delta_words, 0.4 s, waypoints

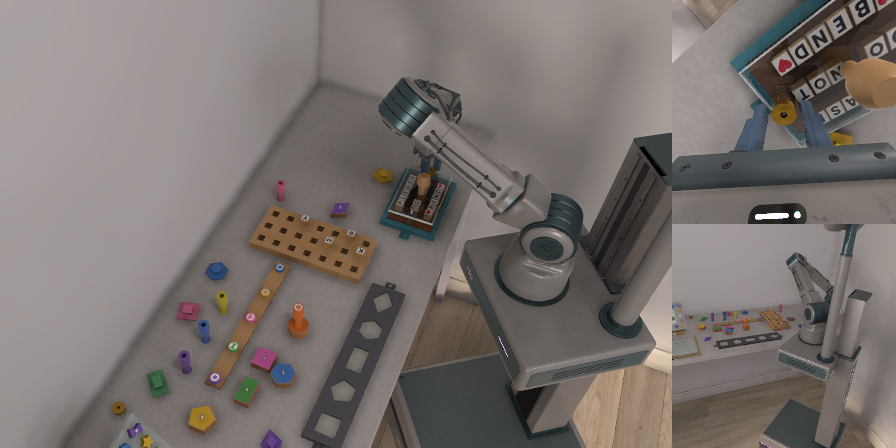R 315 1350 1376, 1 100 -1, -78 0 -62, 36. Base. Camera 1413, 4 75 66, 100 -5 0

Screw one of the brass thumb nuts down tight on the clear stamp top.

R up 2 ccw 21 B500500500
